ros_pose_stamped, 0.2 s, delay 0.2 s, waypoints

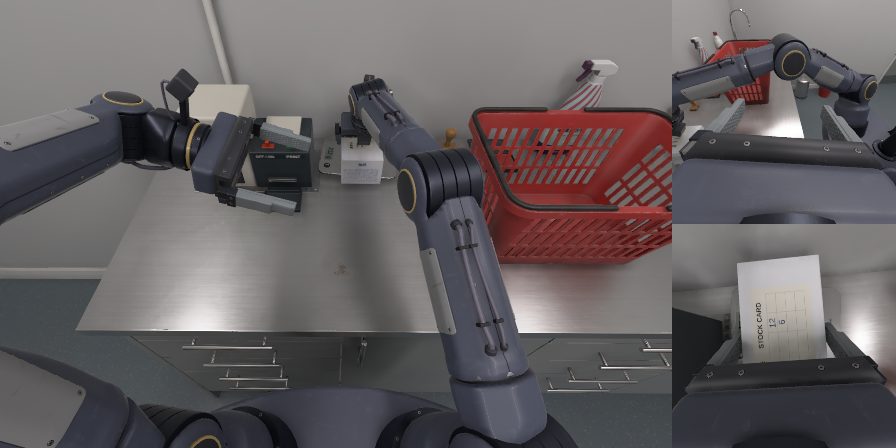R 776 -63 996, 53 0 -85, 0 -100 0, 110. L 384 61 1235, -9 -96 -27, -99 11 -8, 110. Camera 49 1 1542, 62 0 -78, 1 -100 0
right_pose: {position: {x: 0.7762, y: -0.0634, z: 0.9960}, orientation: {x: 0.961, y: -0.001, z: 0.276, w: 0.000}}
right_gripper: {position: 0.1100}
left_pose: {position: {x: 0.3842, y: 0.0607, z: 1.2346}, orientation: {x: 0.512, y: -0.609, z: 0.427, w: 0.430}}
left_gripper: {position: 0.1100}

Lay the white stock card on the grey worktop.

right_pose: {position: {x: 0.7769, y: -0.0629, z: 1.0323}, orientation: {x: 0.961, y: -0.001, z: 0.277, w: -0.001}}
right_gripper: {position: 0.1090}
left_pose: {position: {x: 0.3841, y: 0.0602, z: 1.2347}, orientation: {x: 0.512, y: -0.609, z: 0.427, w: 0.429}}
